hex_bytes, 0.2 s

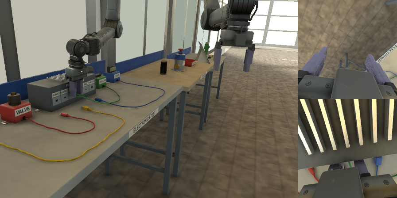R -323 346 1055, -7 100 4, 41 -1 91, 30. L 291 148 805, 0 100 0, -100 0 0, 94. Base. Camera 404, 2 32 95, 100 -5 0

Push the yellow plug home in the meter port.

70C7C1721802806886AF4800800800800800800000800800800
